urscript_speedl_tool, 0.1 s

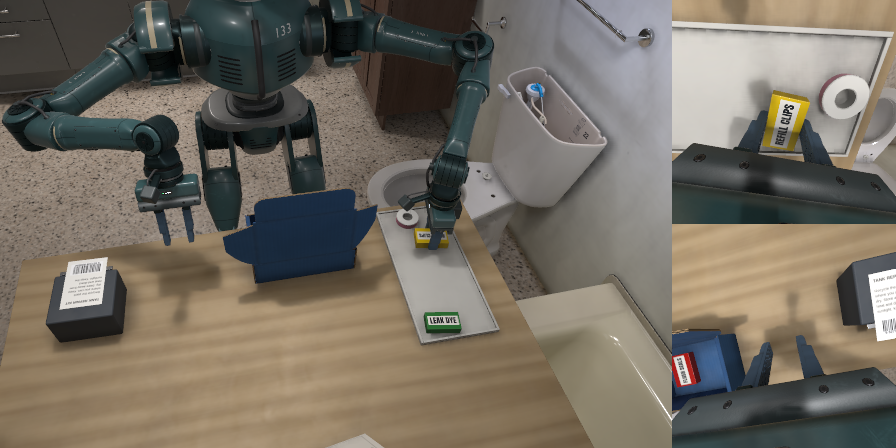R -278 781 634, 8 94 -34, -98 0 -21, 34. L 260 899 751, 0 100 1, -1 -1 100, 44. Base. Camera 924, 3 75 66, 100 -4 0

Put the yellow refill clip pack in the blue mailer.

speedl(in_tool([0.000, 0.000, 0.000, 0.00, 0.00, 0.00]), a=5) # right
rq_move(176) # right
speedl(in_tool([-0.003, 0.004, -0.130, 0.00, 0.00, 0.00]), a=5) # left
rq_move(165) # left
set_base([0.000, 0.000, 0.00])
